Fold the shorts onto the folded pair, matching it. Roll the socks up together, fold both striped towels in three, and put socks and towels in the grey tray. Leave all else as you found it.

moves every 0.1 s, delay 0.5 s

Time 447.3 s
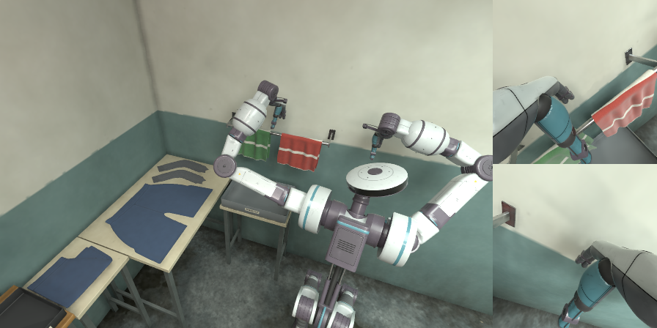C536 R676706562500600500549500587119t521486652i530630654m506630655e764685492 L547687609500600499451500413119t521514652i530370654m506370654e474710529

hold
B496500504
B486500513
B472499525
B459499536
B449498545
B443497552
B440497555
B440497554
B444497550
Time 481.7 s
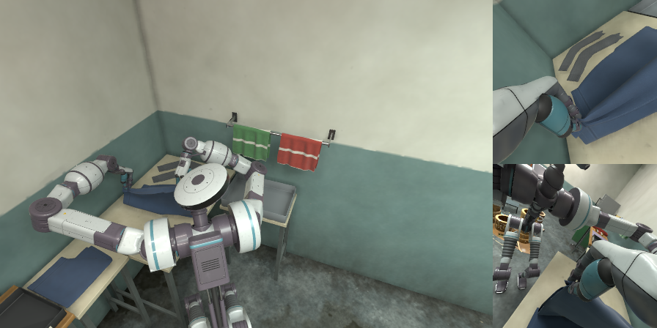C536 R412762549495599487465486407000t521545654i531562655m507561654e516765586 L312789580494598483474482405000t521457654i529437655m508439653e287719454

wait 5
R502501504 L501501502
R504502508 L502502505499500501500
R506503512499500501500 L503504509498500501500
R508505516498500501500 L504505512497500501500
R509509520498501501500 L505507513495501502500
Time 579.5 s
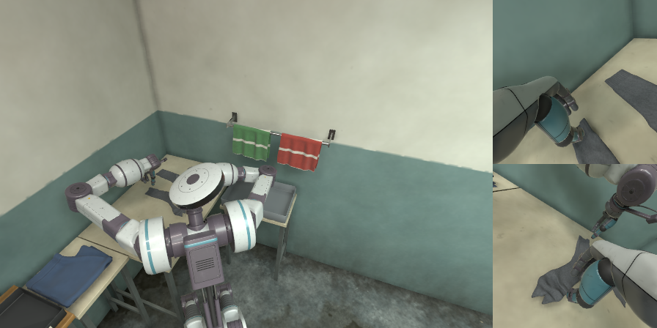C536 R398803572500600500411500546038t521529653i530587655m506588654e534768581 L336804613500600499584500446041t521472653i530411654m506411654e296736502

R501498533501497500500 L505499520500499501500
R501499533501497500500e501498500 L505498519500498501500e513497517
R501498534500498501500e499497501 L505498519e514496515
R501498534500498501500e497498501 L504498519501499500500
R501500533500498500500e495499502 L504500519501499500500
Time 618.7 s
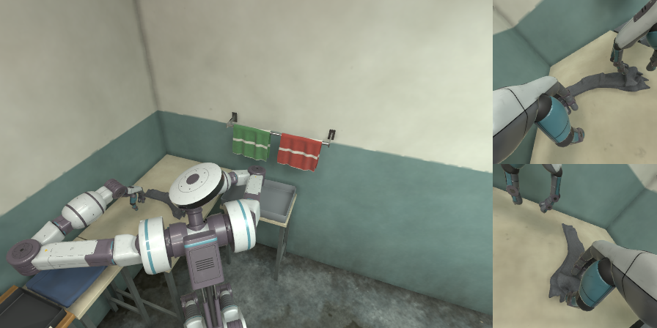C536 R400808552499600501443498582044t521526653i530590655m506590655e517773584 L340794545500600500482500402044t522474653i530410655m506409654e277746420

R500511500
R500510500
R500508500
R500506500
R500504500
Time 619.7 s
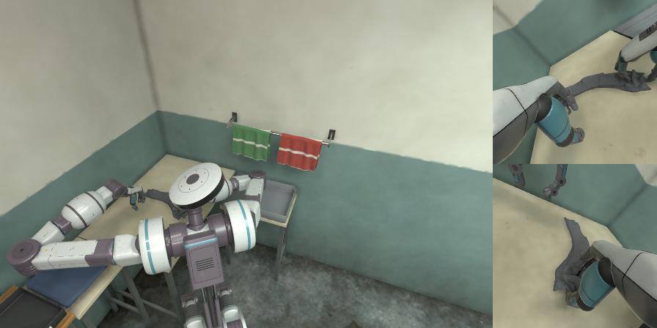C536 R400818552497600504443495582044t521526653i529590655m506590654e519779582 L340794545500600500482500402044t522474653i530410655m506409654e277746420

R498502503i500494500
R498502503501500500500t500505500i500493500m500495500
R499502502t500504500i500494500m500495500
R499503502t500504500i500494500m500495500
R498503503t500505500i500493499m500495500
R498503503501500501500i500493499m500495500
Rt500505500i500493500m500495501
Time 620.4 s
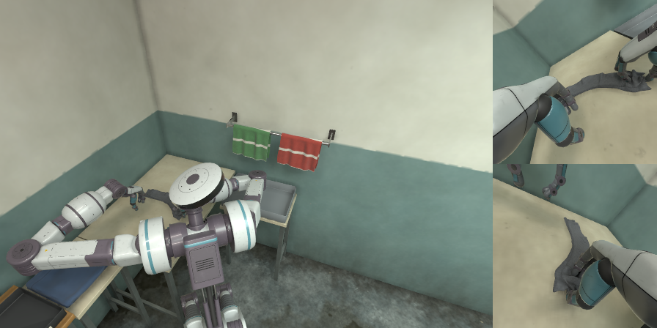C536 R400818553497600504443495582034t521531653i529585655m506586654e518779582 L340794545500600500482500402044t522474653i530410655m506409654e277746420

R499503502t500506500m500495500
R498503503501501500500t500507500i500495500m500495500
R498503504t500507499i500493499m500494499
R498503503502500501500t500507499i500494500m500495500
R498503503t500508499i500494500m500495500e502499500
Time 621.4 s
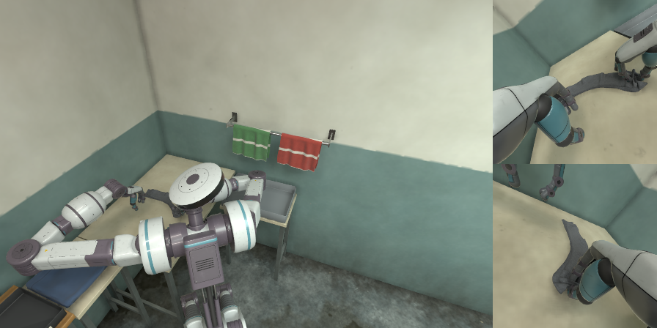C536 R398818555495600507444491582009t521540654i529568655m506571654e518779582 L340794545500600500482500402044t522474653i530410655m506409654e277746420

Rt501512497i500494498m500497498
Rt501519495i500490496m501496497
Rt502525493i499486495m501495496
hold
hold
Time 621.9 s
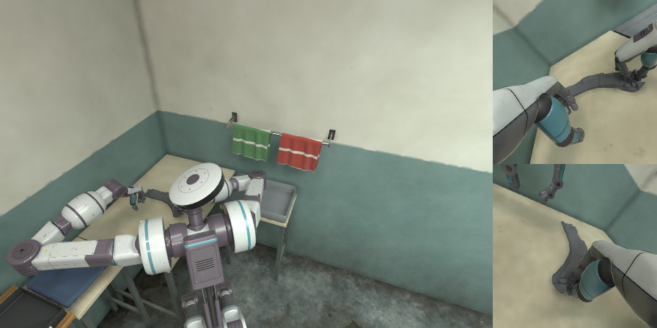C536 R398818556493599509444489582003t521541654i530564655m506565656e519779582 L340794545500600500482500402044t522474653i530410655m506409654e277746420

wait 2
R499502502499500499500m500493497
R499499502498500498500
R498496503496500497500
R498492503495500496500
R497489504492500494500
R496489506490500493500e491486504
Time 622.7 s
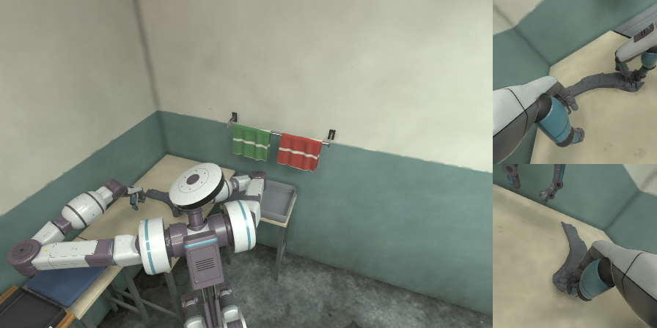C536 R398818556493599509444489582001t522543655i529564655m506565655e519779582 L340793545500600500482500402044t522474653i530410655m506409654e277746420

R495491507489500492500e490486504
R495493508488500492500
R494495508488500492500
R494496508488500492500
R493496509488500492500
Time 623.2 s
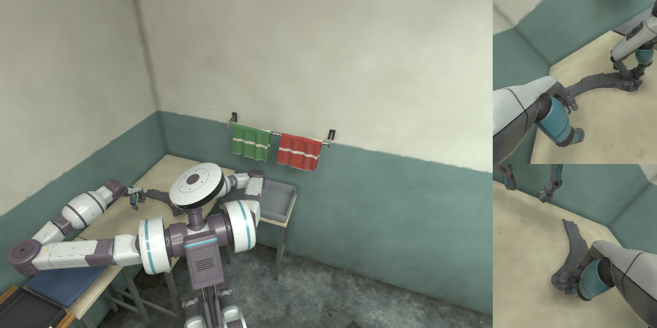C536 R397814557501600498443503582001t521543655i529564655m505564655e515774584 L340793545500600500482500402044t522474653i530410655m506409654e277746420

R493497510488500491500
R493499510488500491500
R493500510488500492500t502524492
R494500509488500492500
R494501509488500492500e483496501
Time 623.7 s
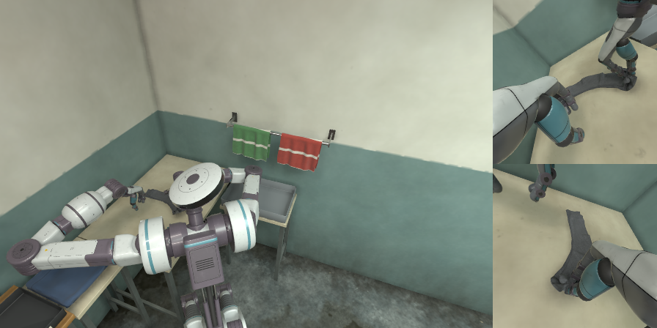C536 R395811560516596476446529579001t521542655i529564655m505564655e509771585 L340794545500600500482499402044t522474653i530410655m506409654e277746420

R494503509488500492500e483488502
R493504509489500492500e484482503
R493504509489500492500e482480503
R493505510488500492500e481485501
R493505510488500492500e479491500
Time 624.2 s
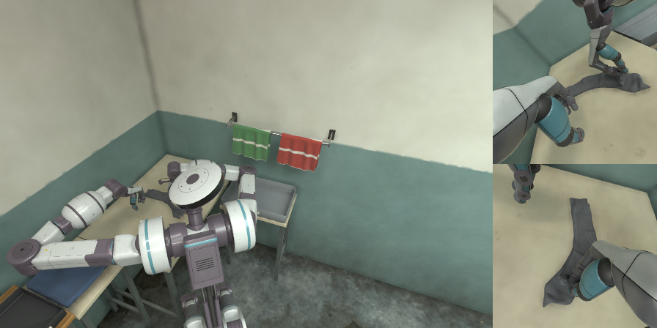C536 R392810564529585456452553570001t521542655i529563655m505563655e501771586 L340794545500600500482499402044t522474653i530410655m506409654e277746420

R493506510489500492500e478493499
R494508509491500493500e480494499
R495506508493500495500e483493499
R496505506495500497500e489494499
R497504504e491494500
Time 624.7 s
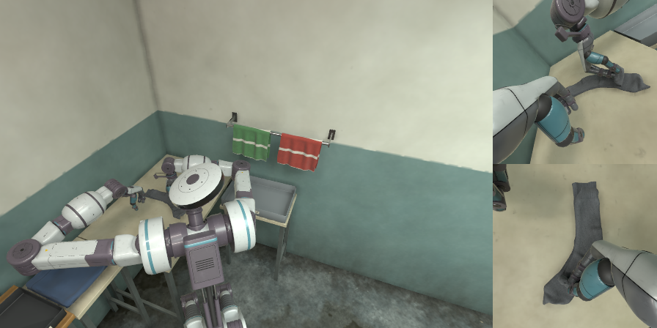C536 R389812569543565437463576554000t522542655i529563655m505563654e489762587 L340793545500600500482500402044t522474653i530410655m506409654e277746420

R499503502499500499500e495495500
Re498499500
hold
hold
hold
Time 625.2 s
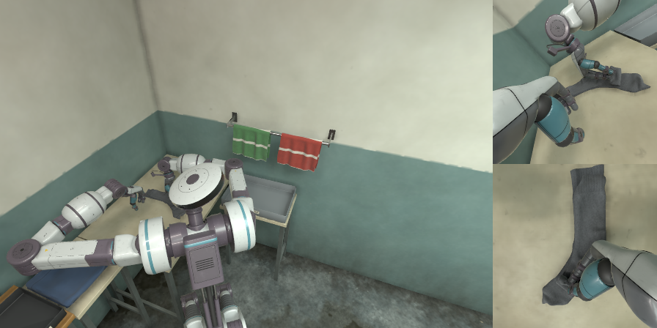C536 R386814573548551429471586542000t522542655i529563655m505563654e481759586 L340794545500600500482500402044t522474653i530410655m506409654e277746420

R499499501t502523493
R498498502t501514495i500496498m500503499
R498497503502500502500t500497498i501513501m500515500
R498496503505500503500t500485499i501525500m501520501
R497495504507500504500t500481499i500524500m501524500
R496496505507500505500t500484500i500519499m501522500
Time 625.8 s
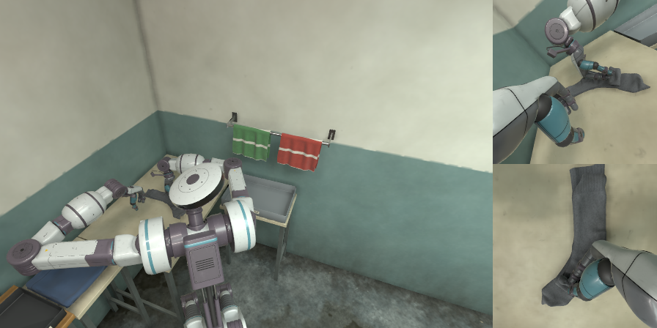C536 R386815573549550428472587541000t522542655i529563655m505563654e481758586 L340794545500600500482500402044t522474653i530410655m506409654e277746420

R496497506508500506500t500493500i500507499m500519500
R496497506509500507500t500499500m500516501
R497495505510500507500m500513501
R498493504510500507500e514489501
R500492501508500506500m500503501e513489501
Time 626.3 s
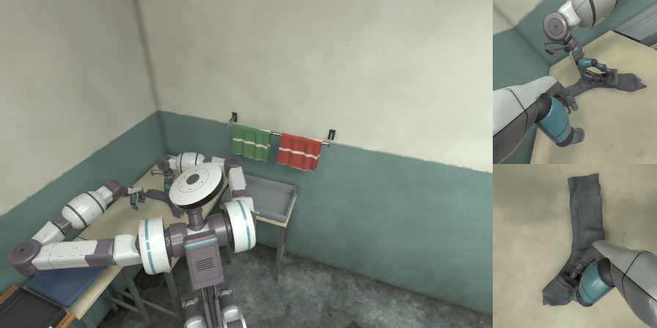C536 R385813575547557432468582547029t522532654i530584655m506579654e482756587 L340794545500600500482500402044t522474653i530410655m506409654e277746420

R502492498506500505500m499494501
R503491495507500505500m499491501
R504487494509500507500m500492500
R507487491512500508500m500495500
R509489488514501509500
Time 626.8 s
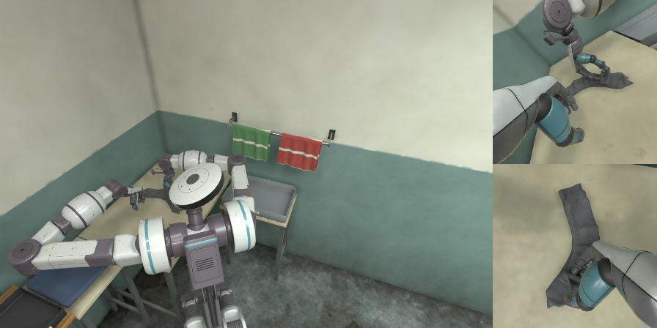C536 R382810578538574445458567561050t522526653i530591654m506600654e489750588 L340794545500600500482500402044t522474653i530410655m506409654e277745420

R510493484514501510500
R512497482514500510500e526493499
R514500479514500510500e523494498
R514502476513500509500e520497498
R514504474512500509500
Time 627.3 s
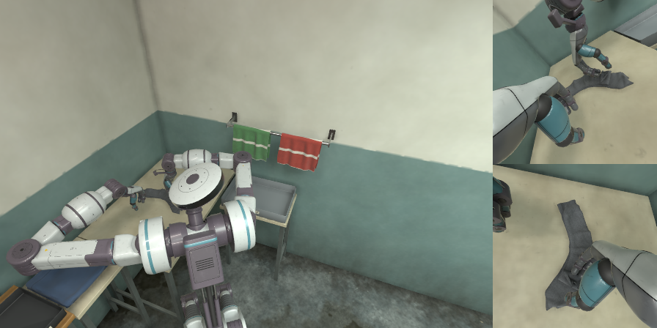C536 R384805576528587460451549572045t522526653i530591654m506591655e499746588 L340794545500600500482500402044t522474653i530410655m506409654e277746420

R514506475511500508500
R513506478509500506500
R510506482507500505500
R507506487505500503500
R505504491503500502500e500500500
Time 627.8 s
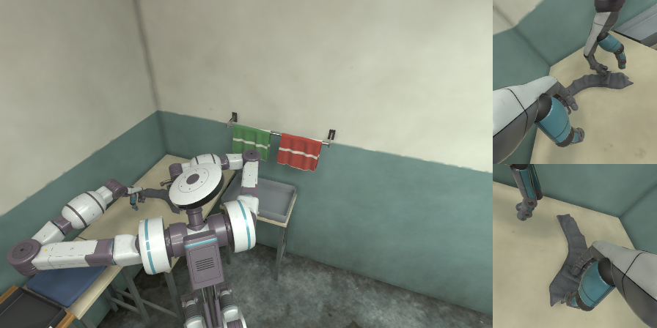C536 R390804567512598482445521581045t522526653i530591654m506590655e509743587 L340793545500600500482500402044t522474653i530410655m506409654e277746420

R502502495
hold
hold
hold
R499500502t500496500i500504500m500504500
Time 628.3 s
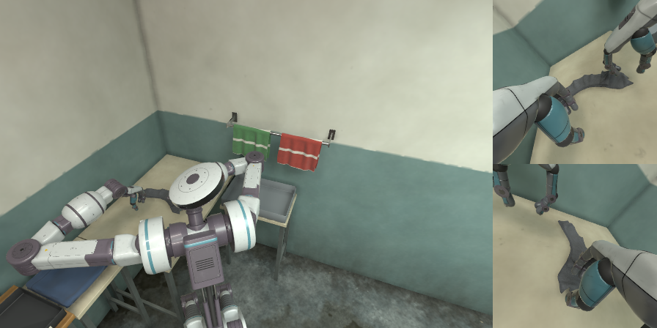C536 R396807556500600499444501583045t522526653i530591654m506590655e514747587 L340794545500600500482500402044t522474653i530410655m506409654e277746420

R498500505t500495500i500505500m500505500
R496500507501500500500i500504500
R495501510
R493502512
R492502514501500501500
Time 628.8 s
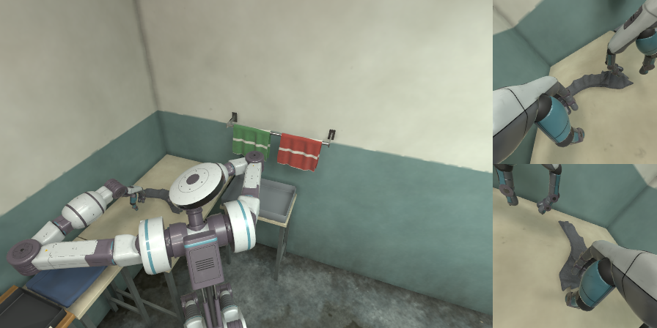C536 R396807555499600500444500583045t522526653i530591654m506590655e514746587 L340794545500600500482500402044t522474653i530410655m506409654e277746420

R492502514
R492504514502500501500e501501501
R492507513502500502500e499502500
R493509511
R496513507501500501500
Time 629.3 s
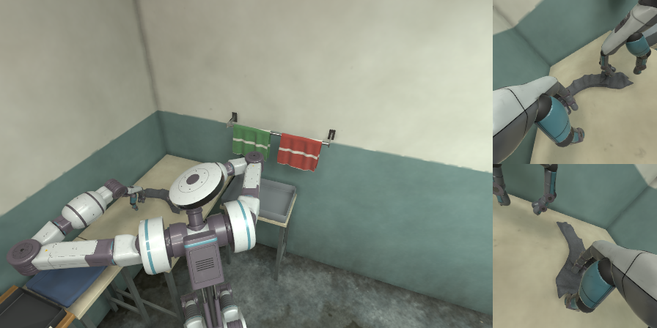C536 R392808561499600501444499583054t521521653i530595654m506595655e513747587 L340794545500600500482500402044t522474653i530410655m506409654e277746420

R498515504
R499514502
R499512501
R500510500
R500507499
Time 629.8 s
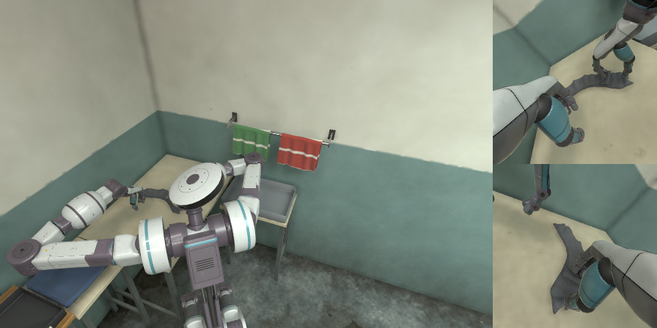C536 R389812568497600503444496583054t521521653i530595654m506595655e513750587 L340794545500600500482500402044t522474653i530410655m506409654e277746420

hold
R500504500m500501500
hold
hold
R500503501t500502500i500499500m500499500
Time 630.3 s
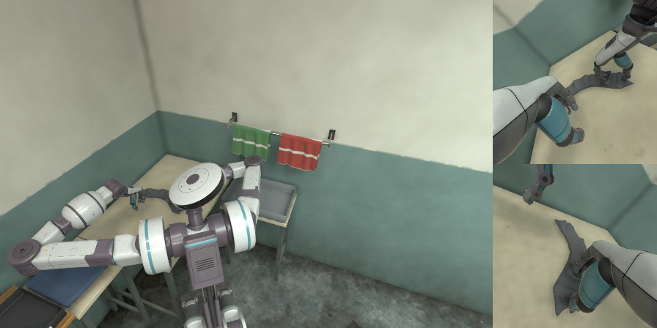C536 R388817568497600504444495583054t521521653i530595654m506595654e513754587 L340793545500600500482500402044t522474653i530410655m506409654e277746420

R499503502t500505500i500496500m500496500
R498503503500500500500
Rt500505500i500496500m500496500e499498500
R499504502t500504500i500496500m500496500
R498504503500500500500t500504500m500496501
Rt500504500i500496501m500496501
R499504502500500500500t500504500i500497501m500496501
